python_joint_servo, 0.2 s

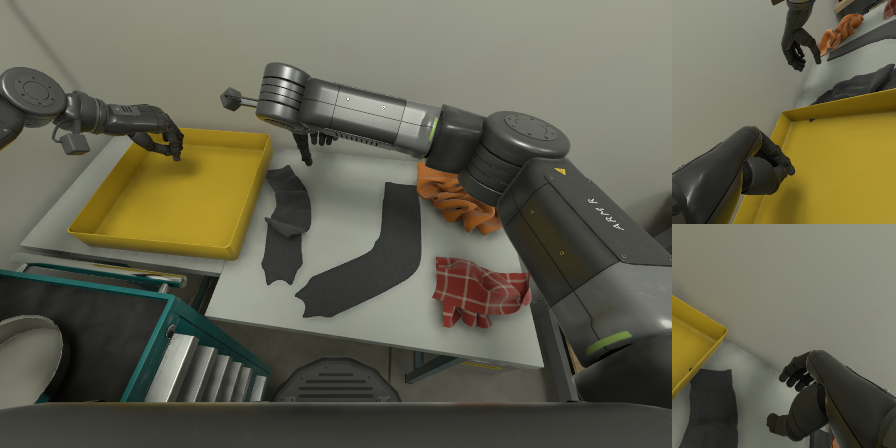R joints 81 2 -82 79 38 -95 85, 548 52 112, 4 -5 -100, 97 -24 5, 47, tips 15 16 125, 21 77 125, 4 77 125, -13 78 122, -27 80 109. L joints 74 66 -75 82 113 -53 -50, 539 351 104, 14 -7 -99, -59 79 -14, 0, tips 14 -55 119, 21 -47 124, 4 -50 125, -12 -51 121, -27 -53 109. Torso joints 332. Base. Head 0 55. Camera 73 2 531, 56 0 -83, 0 -100 0
right.servo_j([1.413, 0.042, -1.432, 1.382, 0.669, -1.666, 1.481])
right.gripper.move(0.047)
right.move_thumb(0.015, 0.016, 0.125)
right.move_index(0.021, 0.077, 0.125)
right.move_middle(0.004, 0.077, 0.125)
right.move_ring(-0.013, 0.078, 0.122)
right.move_little(-0.027, 0.080, 0.109)
left.servo_j([1.295, 1.145, -1.306, 1.423, 1.965, -0.921, -0.864])
left.gripper.move(0.000)
left.move_thumb(0.014, -0.055, 0.119)
left.move_index(0.021, -0.047, 0.124)
left.move_middle(0.004, -0.050, 0.125)
left.move_ring(-0.012, -0.051, 0.121)
left.move_little(-0.027, -0.053, 0.109)
torso.move(0.332)
base.move(0.000, 0.000, 0.000)
head.move(0.000, 0.961)

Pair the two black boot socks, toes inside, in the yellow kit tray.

right.servo_j([1.412, 0.043, -1.432, 1.381, 0.669, -1.665, 1.480])
right.move_thumb(0.015, 0.015, 0.125)
right.move_little(-0.028, 0.080, 0.109)
left.servo_j([1.295, 1.143, -1.306, 1.423, 1.963, -0.920, -0.862])
left.move_thumb(0.018, -0.071, 0.110)
left.move_index(0.019, -0.034, 0.118)
left.move_middle(0.004, -0.042, 0.121)
left.move_ring(-0.012, -0.052, 0.121)
base.move(0.000, 0.000, 0.060)
head.move(0.000, 0.960)
